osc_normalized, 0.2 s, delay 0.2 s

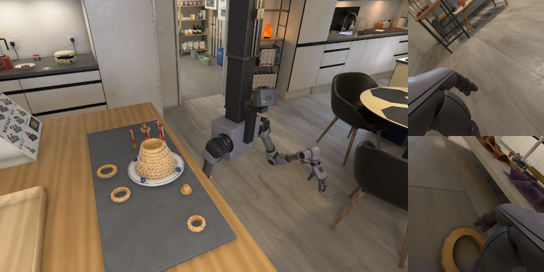R 219 -380 28, 0 0 -100, 40 -92 0, 96, tips 15 -12 123, 26 106 124, 5 107 126, -11 41 66, -27 38 59. L 479 300 458, 0 0 -100, -94 34 0, 96, tips 15 12 123, 26 -103 125, 5 -106 125, -11 -40 66, -27 -38 60. Base. Camera 847 -1078 1583, -62 58 -53, 68 73 1

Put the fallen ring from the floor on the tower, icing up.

[0.000, 0.001, -0.005, 0.000, 0.000, 0.000, -1.00, 0.000, 0.000, 0.000, 0.000, 0.000, 0.000, 0.000, 0.000, 0.000, 0.000, 0.000, 0.000, 0.000, 0.000, 0.000, 0.000, 0.000, 0.000, 0.000, 0.000, 0.000, -1.00, 0.000, 0.000, 0.000, 0.000, 0.000, 0.000, 0.000, 0.000, 0.000, 0.000, 0.000, 0.000, 0.000, 0.000, 0.000, 0.000, 0.000, 0.000]
